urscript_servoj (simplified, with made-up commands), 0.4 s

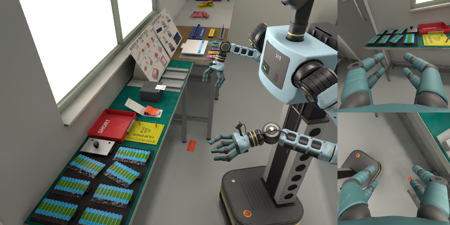R joints -48 18 49 138 65 -88 41, 254 -380 872, 35 25 -91, 59 -81 0, 75, tips 19 -46 131, 19 46 131, -19 46 131, -19 -46 131. L joints -39 47 -9 143 -35 -40 148, 421 230 940, 95 -8 -30, -13 -98 -17, 40, tips 19 28 131, 19 -28 131, -19 -28 131, -19 28 131. Torso joints 710. Base. Camera 683 923 1675, -10 -79 -60, -99 15 -3
right: servoj([-0.8396, 0.3122, 0.8484, 2.4141, 1.1337, -1.5341, 0.7194])
right: rq_move(83)
right: set_thumb([0.019, -0.046, 0.131])
right: set_index([0.019, 0.046, 0.131])
right: set_middle([-0.019, 0.046, 0.131])
right: set_ring([-0.019, -0.046, 0.131])
left: servoj([-0.6774, 0.8263, -0.1657, 2.4975, -0.6096, -0.6931, 2.5777])
left: rq_move(165)
left: set_thumb([0.019, 0.028, 0.131])
left: set_index([0.019, -0.028, 0.131])
left: set_middle([-0.019, -0.028, 0.131])
left: set_ring([-0.019, 0.028, 0.131])
set_torso([0.710])
set_base([0.000, 0.000, 0.0000])

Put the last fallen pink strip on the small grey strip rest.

right: servoj([-0.8403, 0.3111, 0.8459, 2.4204, 1.1304, -1.5346, 0.7241])
left: servoj([-0.6818, 0.8275, -0.1584, 2.4948, -0.6088, -0.6876, 2.5829])
left: set_thumb([0.019, 0.029, 0.131])
set_base([-0.036, -0.104, 0.0587])
